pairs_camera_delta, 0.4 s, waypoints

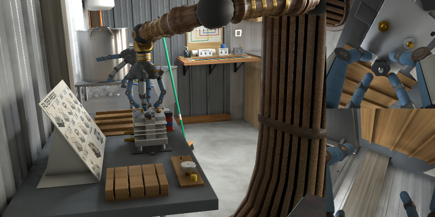R -227 -142 1707, -60 77 20, -28 3 -96, 150, tips 0 -85 179, 146 0 157, 0 85 179, -146 0 157. L -68 -19 1409, 4 97 25, -11 26 -96, 57, tips 0 38 179, 38 0 179, 0 -39 179, -38 0 179. Base. Camera 484, -4 -97 -25

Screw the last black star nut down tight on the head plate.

R: position x=+0 y=+0 z=+0 grip=+1 thumb thumb_x=+0 thumb_y=+0 thumb_z=+0 index index_x=+0 index_y=+0 index_z=+0 middle middle_x=+0 middle_y=+0 middle_z=+0 ring ring_x=-1 ring_y=+0 ring_z=+0 | L: position x=+0 y=+1 z=+0 rotation rx=-1.8 ry=-41.5 rz=-11.4 grip=-1 thumb thumb_x=+0 thumb_y=+0 thumb_z=+0 index index_x=+1 index_y=-1 index_z=+0 middle middle_x=+0 middle_y=+1 middle_z=+0 ring ring_x=+0 ring_y=+0 ring_z=+0 | base forward=+1 left=+0 turn_left=+0.0
